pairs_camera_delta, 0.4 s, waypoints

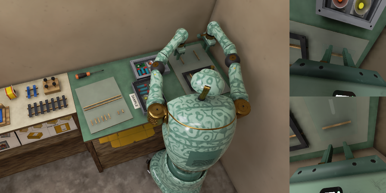R 457 -361 1745, -6 53 84, -34 -81 48, 33. L 232 -294 1689, -5 53 84, -35 -80 48, 33. Base. Camera 2138, 5 -53 -85

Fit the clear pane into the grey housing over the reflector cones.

R: position x=+0 y=+2 z=+3 rotation rx=+0.2 ry=+0.1 rz=-0.2 | L: position x=-1 y=+1 z=+4 rotation rx=+0.2 ry=-0.4 rz=-0.4 | base forward=+0 left=+0 turn_left=+0.0
